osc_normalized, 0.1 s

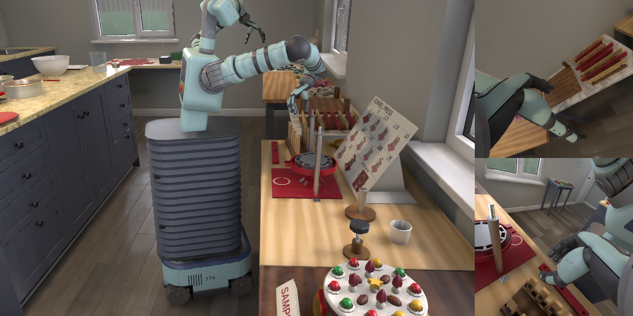R 403 -251 215, 4 -39 -92, -100 -10 0, 29, tips 13 19 104, 18 61 106, 3 61 105. L 378 416 429, 0 0 -100, -100 0 0, 81, tips 13 10 103, 18 -89 104, 3 -90 105. Base. Camera -134 -1648 629, 18 91 -39, 98 -20 -2

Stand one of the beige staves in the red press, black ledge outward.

[-0.007, -0.031, -0.114, -0.017, -0.005, -0.123, 0.27, 0.000, 0.000, 0.000, 0.000, 0.000, 0.000, 0.000, 0.000, 0.000, 0.000, -0.002, 0.001, 0.000, 0.000, 0.000, -1.00, 0.000, 0.000, 0.000, 0.000, 0.000, 0.000, 0.000, 0.000, 0.000, 0.000, 0.000, 0.000]
